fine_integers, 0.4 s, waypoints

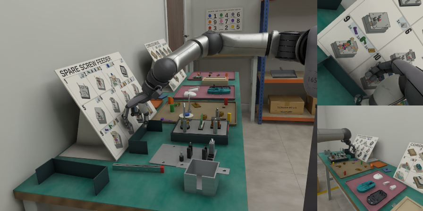R 638 -241 59, 0 0 -100, 77 -63 0, 39, tips 13 16 105, 20 66 105, 5 68 105, -8 34 55. Base. Camera 880 512 369, -37 -88 -30, -91 41 -6
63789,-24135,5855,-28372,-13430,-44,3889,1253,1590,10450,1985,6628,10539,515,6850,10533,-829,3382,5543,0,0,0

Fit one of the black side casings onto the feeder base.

63779,-24281,4060,-28369,-13425,-57,1921,1234,2497,10455,1990,5405,10537,514,5637,10528,-827,3382,5553,-5,-9,2
